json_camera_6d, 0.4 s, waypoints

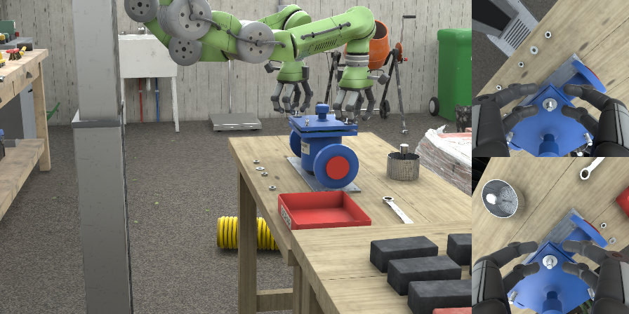R 311 -91 1663, 0 96 27, -63 21 -75, 33, tips 18 -24 130, 18 25 131, -18 25 130, -18 -25 130. L 158 -123 1779, 0 96 27, 61 -21 77, 34, tips 18 25 131, 18 -25 131, -18 -25 131, -18 25 131. Base. Camera 1315, -1 -96 -26
{"right": {"position": [0.311, -0.091, 1.663], "rotation": [0.776, 0.165, -0.608, -0.630, 0.209, -0.748], "gripper": 0.033, "thumb": [0.018, -0.024, 0.130], "index": [0.018, 0.025, 0.131], "middle": [-0.018, 0.025, 0.130], "ring": [-0.018, -0.025, 0.130]}, "left": {"position": [0.158, -0.123, 1.779], "rotation": [-0.796, -0.158, 0.585, 0.605, -0.215, 0.766], "gripper": 0.034, "thumb": [0.018, 0.025, 0.131], "index": [0.018, -0.025, 0.131], "middle": [-0.018, -0.025, 0.131], "ring": [-0.018, 0.025, 0.131]}, "base": [0.000, 0.000, 0.000]}

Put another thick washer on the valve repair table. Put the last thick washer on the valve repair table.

{"right": {"position": [0.312, -0.082, 1.665], "rotation": [0.776, 0.162, -0.610, -0.631, 0.212, -0.746], "gripper": 0.021, "thumb": [0.018, -0.017, 0.130], "index": [0.018, 0.016, 0.131], "middle": [-0.018, 0.017, 0.130], "ring": [-0.018, -0.017, 0.130]}, "left": {"position": [0.158, -0.114, 1.781], "rotation": [-0.796, -0.156, 0.585, 0.605, -0.216, 0.766], "gripper": 0.022, "thumb": [0.018, 0.018, 0.131], "index": [0.018, -0.016, 0.131], "middle": [-0.018, -0.016, 0.131], "ring": [-0.018, 0.016, 0.131]}, "base": [0.000, 0.000, 0.000]}
